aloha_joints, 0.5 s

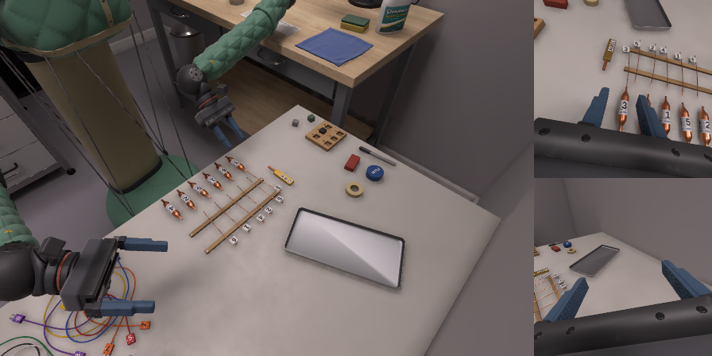R joints 5 24 7 107 -103 52 -64, 782 -342 228, 74 63 -21, 67 -70 25, 110. L joints 48 44 -96 128 -5 -81 -88, 571 82 97, 74 -7 -67, -9 -100 1, 41. Torso joints 767. Camera 1058 -369 717, -39 49 -78, 79 61 -2
[0.838, 0.763, -1.671, 2.239, -0.080, -1.407, -1.544, 0.38, 0.082, 0.413, 0.118, 1.860, -1.794, 0.908, -1.112, 1.00, 0.767]

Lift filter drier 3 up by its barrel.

[0.815, 0.720, -1.681, 2.211, -0.098, -1.444, -1.534, 0.38, 0.082, 0.413, 0.117, 1.860, -1.793, 0.908, -1.113, 1.00, 0.767]
